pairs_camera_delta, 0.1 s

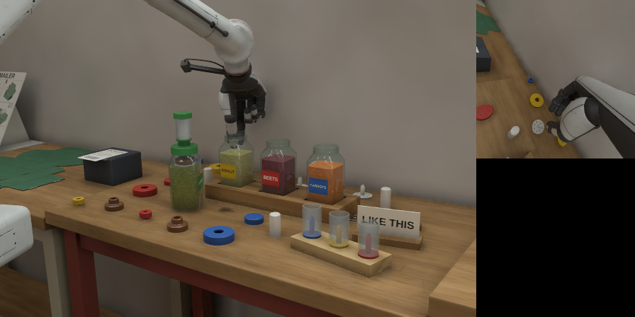R -9 -49 1398, 3 96 29, 10 -29 95, 22, tips 21 45 177, 34 88 178, 9 88 178, -14 57 94, -30 56 85. Base. Camera 393, -3 -97 -24

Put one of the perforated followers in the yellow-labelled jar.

position x=+3 y=+39 z=+14 rotation rx=+0.8 ry=+0.0 rz=-0.4 grip=+1 thumb thumb_x=+0 thumb_y=+0 thumb_z=+0 index index_x=+0 index_y=+0 index_z=+0 middle middle_x=+0 middle_y=+0 middle_z=+0 ring ring_x=+0 ring_y=+0 ring_z=+0 little little_x=+0 little_y=+1 little_z=-1 | base forward=+0 left=+0 turn_left=+0.0
